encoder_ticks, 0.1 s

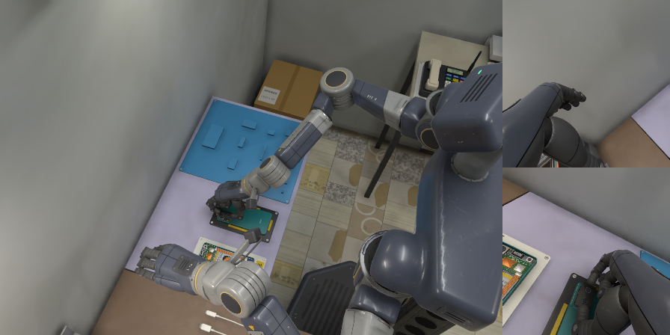R joints 10 72 -104 82 37 -50 89, 510 98 843, -5 26 -96, 98 18 0, 19, tips 16 23 107, 17 69 108, 6 44 65, -10 42 58, -22 41 52. L joints 92 85 -57 111 82 -73 17, 453 390 1157, 26 0 -97, -97 0 -26, 96, tips 15 12 123, 21 -106 124, 4 -106 125, -12 -107 122, -28 -104 102. Torso joints 584. Base. Camera 195 613 2029, 23 -50 -84, -88 -48 4
2161,2867,863,2976,2467,1475,3058,19,16,23,107,17,69,108,6,44,65,-10,42,58,-22,41,52,3092,3019,1402,3305,2979,1218,2243,96,15,12,123,21,-106,124,4,-106,125,-12,-107,122,-28,-104,102,584,0,0,2048

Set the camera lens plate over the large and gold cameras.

2158,2852,860,2962,2455,1492,3054,4,16,27,106,18,65,106,6,44,65,-10,42,58,-22,41,52,3092,3020,1402,3305,2979,1218,2243,96,15,12,123,21,-106,124,4,-106,125,-12,-107,122,-28,-104,102,584,0,0,2048
